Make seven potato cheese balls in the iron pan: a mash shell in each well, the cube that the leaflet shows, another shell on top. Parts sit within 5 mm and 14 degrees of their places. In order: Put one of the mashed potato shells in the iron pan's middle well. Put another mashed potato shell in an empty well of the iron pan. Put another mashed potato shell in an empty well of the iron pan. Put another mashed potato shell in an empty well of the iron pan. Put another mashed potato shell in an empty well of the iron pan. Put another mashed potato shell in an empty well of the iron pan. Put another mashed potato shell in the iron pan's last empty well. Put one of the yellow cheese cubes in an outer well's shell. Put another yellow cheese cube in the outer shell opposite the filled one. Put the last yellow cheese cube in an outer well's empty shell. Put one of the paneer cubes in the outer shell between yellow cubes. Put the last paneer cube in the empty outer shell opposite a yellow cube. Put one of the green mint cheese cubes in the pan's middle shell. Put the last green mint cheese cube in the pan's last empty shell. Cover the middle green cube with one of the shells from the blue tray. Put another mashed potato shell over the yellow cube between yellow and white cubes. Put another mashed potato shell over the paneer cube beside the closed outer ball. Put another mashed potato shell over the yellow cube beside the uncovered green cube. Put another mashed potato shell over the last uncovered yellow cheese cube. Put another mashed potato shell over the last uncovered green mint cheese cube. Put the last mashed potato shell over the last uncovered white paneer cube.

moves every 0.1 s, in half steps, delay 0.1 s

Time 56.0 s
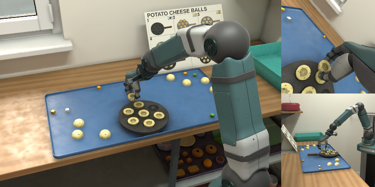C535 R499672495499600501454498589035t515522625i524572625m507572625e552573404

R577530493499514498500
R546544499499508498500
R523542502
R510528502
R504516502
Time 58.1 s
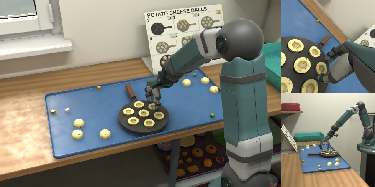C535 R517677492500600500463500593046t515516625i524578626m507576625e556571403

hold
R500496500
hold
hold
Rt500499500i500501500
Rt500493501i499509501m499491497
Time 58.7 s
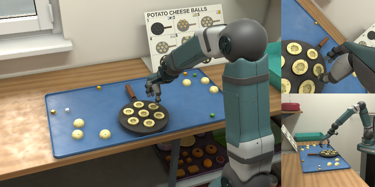C535 R517673492500600500463500593044t515517625i524576626m507576625e557570400

Rt500483501i496518501m498475480
Rt500476499i493524498m499469460
Rt500478497i494518497m501481461
Ri495511497m501493475
Rm501499488
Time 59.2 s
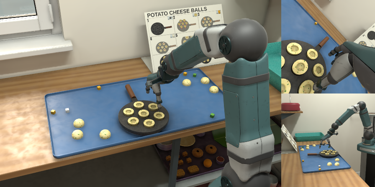C535 R517674492500600500463500593067t515491624i517603624m506544583e557570400

Rm500499494
Rt500499500m500500496
hold
hold
R483498514500498500500t500513502i500488502
R463498528500496500500t500517502i500482502
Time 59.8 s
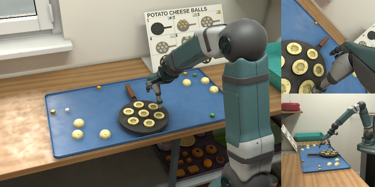C535 R517674492500600500463500593072t515487623i515606623m506544574e557570400

R443498541500494500500t500515501i500484501
R431494552500492500500t500510500i500488500
R421494558500490500500t500510500i500488500
R416496562501490502500t500511500i500488500
R415498560501492502500t500510500i500488500
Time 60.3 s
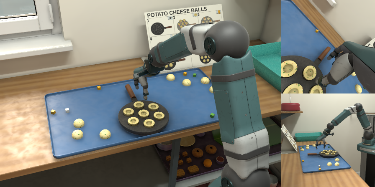C535 R502672504500600499457501590040t515508625i515582625m506544574e550576411

R415500560501492502500t500509500i500495500
R415504560501492502500t500509500i500495500
R416510562501492502500t500501499i500496499
R414514563501492502500t501511497i502483496m500500498
R416514562501494502500t500505499i500496499m500500501
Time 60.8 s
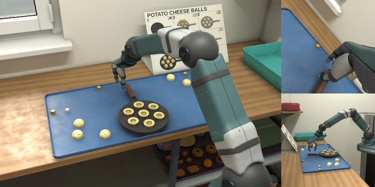C535 R480673520500600499450501587021t515521625i515570625m506543574e538590426

R418514558501494502500t501515497i501490497m500500498
R425514554501494502500t500499501i499503502m500500501
R447522539t501506499i501494499m500500498
R468530521t499493502i499508502m500500502
R486520509
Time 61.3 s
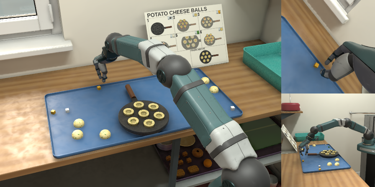C535 R461677535501600499446502584007t516530623i516561624m506543573e526614439

R495508504
hold
hold
R495512497503498500500
R491524495
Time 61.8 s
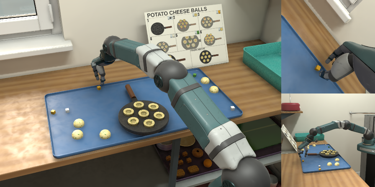C535 R459680536500600499446501584016t515525624i515568625m506543575e525617440

R493530495
R499524498
R500514500
R500506500500500500500
R503504495
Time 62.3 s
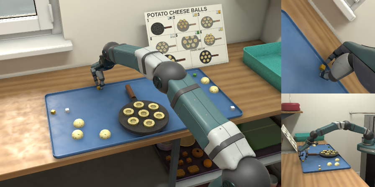C535 R458686535500600500445500584016t515525625i515568625m506543575e525618440

R510504487
R512504483
R512502483
R512500483
R510498484
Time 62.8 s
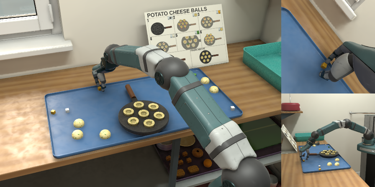C535 R460687532500600500445499584016t515525625i515569625m506543575e526613438

hold
hold
hold
R497498505
R493496511
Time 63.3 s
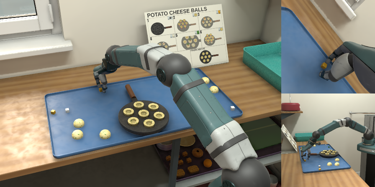C535 R461687530500600500445500584016t515525625i515568625m506543575e527610437

R493500511
R496502508
R498506504
R500508503
R500508500
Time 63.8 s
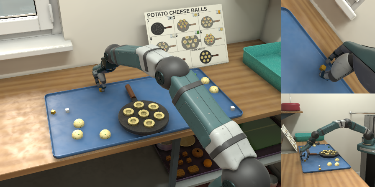C535 R460687532500600500445500584016t515525625i515568625m506543575e526613438

R500506500
R500504500
hold
hold
hold
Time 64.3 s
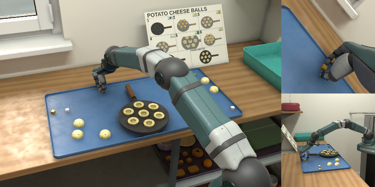C535 R460688532500600500445500584016t515525625i515568625m506543575e526614438

Rt501506500i500496500
hold
Rt500506500i500496500
Rt500505500i500495500
Rt500504500
Rt500505500i500495500
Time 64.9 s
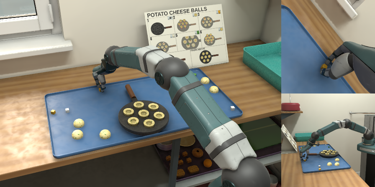C535 R460688532500600500445500584006t515533625i516563625m506543575e526614438

Rt499505500i500495500
Rt500501499i500499499
Rt500505498i501495498m500500498
Rt501507498i501494498m500500497
R500490500m500500497
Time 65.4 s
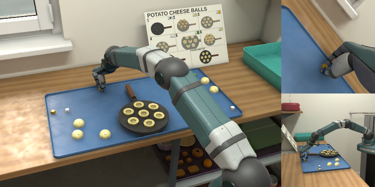C535 R460688532500600500445500584002t515535624i516560625m506543574e526614438

R500474500m500500497
R500462500i501494498m500500497
R500458500m500500497
R500468500
R500484500m500500497
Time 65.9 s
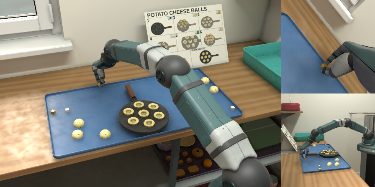C535 R460681532500600500445500584002t515535625i516560625m506544569e526612437

hold
Rm500500497
hold
R503492495
R508476488
R524468472498504501500
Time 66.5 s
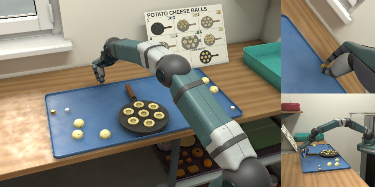C535 R460679532500600500445500584002t515535625i516560625m506544565e527610437

R543478449497506503500
R558486432498508504500
R564488424498508504500
R566490420495508504500
R566490420495510504500
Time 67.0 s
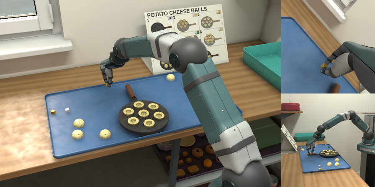C535 R471674518497600500450499586002t515535625i516560625m506544565e535591425

R566492420495510504500
R567494418495510504500
R567500418497508503500
R567504421497508503500
R567508421495510504500
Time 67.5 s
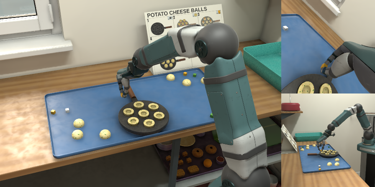C535 R488672496492600498457498590002t515535625i516560625m506544565e547575408

R567510421495512504500
R566510422495510504500
R566510422497510503500
R558512432497510503500
R545516447497508503500
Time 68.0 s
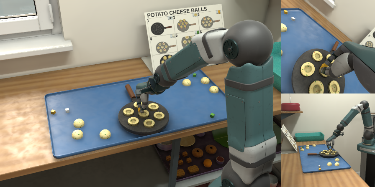C535 R506675475488599497466499594002t515535625i516560625m506544565e558568391

R529520469
R513520487497502500500
R503518497
R501514502
R501508502
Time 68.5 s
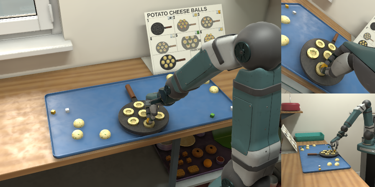C535 R512679467486599496470500596002t515535625i516560625m506544565e561567387

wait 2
R500500500
hold
Rt500503499i500497499
Rt501500500i500499500
Rt500498500i500502500
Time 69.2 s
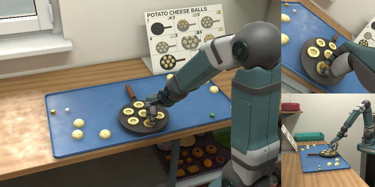C535 R512680467487599496470500596002t515535625i516560625m506544565e561567387

Rt500496500i500504500
Rt500490500i500509500m500500502
Rt500491500m500500505
Rt500495500i500503500
Rm500501504
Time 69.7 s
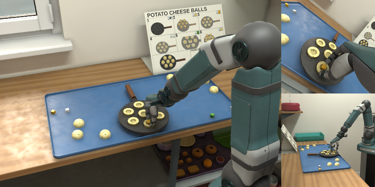C535 R512680467487599496470500596016t515526625i516569625m506544569e561567387

R496490501500498500500m500500502
R487470503500496500500m500500502
R464464509502492499500m500500502
R430474519502484499500m500500502
R402486526500480497500m500500502
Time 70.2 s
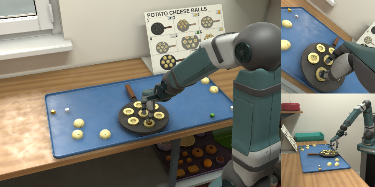C535 R507675469487599496466500594016t515525625i516568625m507544572e561567386

R391488528500478497500
R388488528502478499500
R387488526502480499500
R385490527502482499500
R385494527503482500500
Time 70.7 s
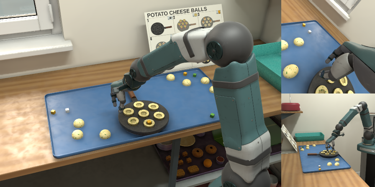C535 R479672477492599494449501586016t515525625i516568625m507544574e549571398

R385498527503482500500
R387502526502484499500
R387504526502484499500
R387508526503484500500
R388512528503486500500
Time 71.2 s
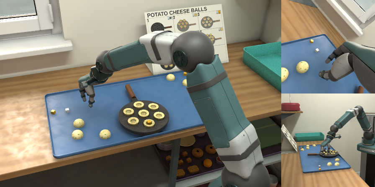C535 R450672484495600494437501577016t515525625i516568625m507544574e533581409

R388514528503488500500
R390512526503488500500
R392512527504488499500
R413520523503490500500
R445536515503494500500
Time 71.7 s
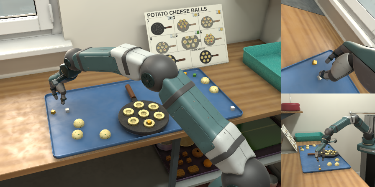C535 R422675492498600496428501569016t515525625i516568625m507544574e515602420

R474534506
hold
hold
R500500500
hold
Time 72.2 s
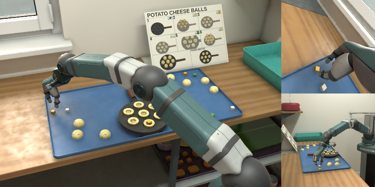C535 R417680493497600497427500568016t515525625i516568625m507544574e509612422

hold
R496512495
R494524492500498500500
R494532492
R496530495
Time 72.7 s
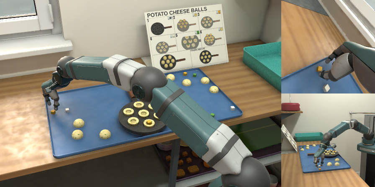C535 R416683492497600497426500568016t515525625i516568625m507544574e509613422

R497524497
R499518498
R500510500
hold
hold
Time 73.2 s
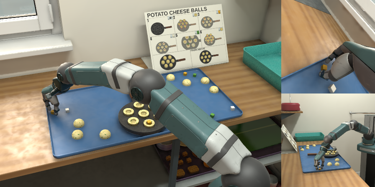C535 R416688492497600497426500567016t515525625i516568625m507544574e508615423

Rt500506500i500496500
hold
Rt500506500i500496500
Rt500506500i500496500
Rt500505500i500496500
Rt500505500i500495500
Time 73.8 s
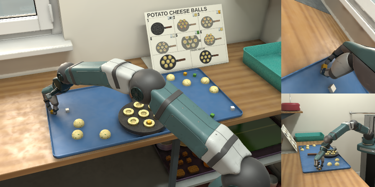C535 R416688492497600497426500567005t516533625i516563625m507544574e508615423

Rt500502500i500499500
Rt500505498i500496498
R500498500t500507497i501494498m500500497
R500484500
R500468500t500507498i501493498m500500497
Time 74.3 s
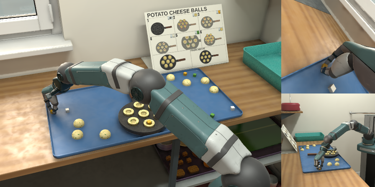C535 R416688492497600497426500567002t516536624i516561625m507544572e508614423

R500458500m500500497
R500460500m500500497
R500474500m500500497
hold
Rm500500497
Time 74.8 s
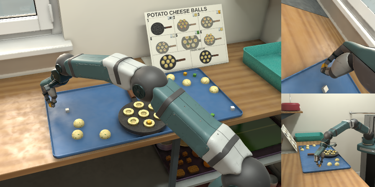C535 R416680492497600497426500567002t516536624i516561625m507544568e509612422

hold
R503496500
R508480501
R520464502498504501500
R552468504497510503500
R583480504497514503500
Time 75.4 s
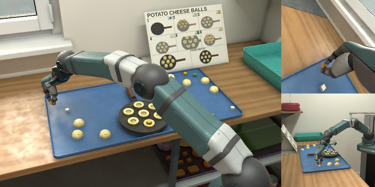C535 R418676492497600497427500568002t516536624i516561625m507544565e510609421

R605486504498518504500
R610486505497520505500
R610488505495520504500
R610490508495520504500
R613494508495522504500
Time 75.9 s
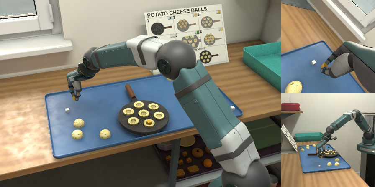C535 R443672493492600495439499579002t516536624i516561625m507544565e526589416

R613498508495522504500
R613502508495524504500t499506498m500500499
R613506508495524504500
R613510508497524503500
R613512508497524503500
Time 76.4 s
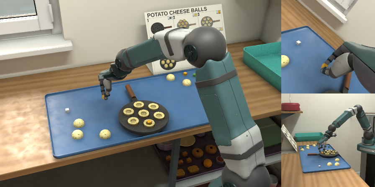C535 R472671494486599494457499590002t515536624i516561625m507544565e541578410

R613512508497526503500
R610512508498526504500
R589518507497522503500
R562526506498514501500
R534526506500508500500
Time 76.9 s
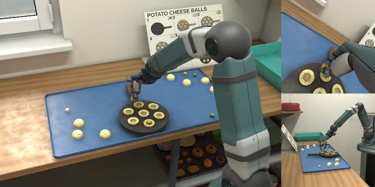C535 R499675495480598496478500598002t515536624i516561625m507544564e552573406

R514522504
R504516502
R501512502
hold
hold
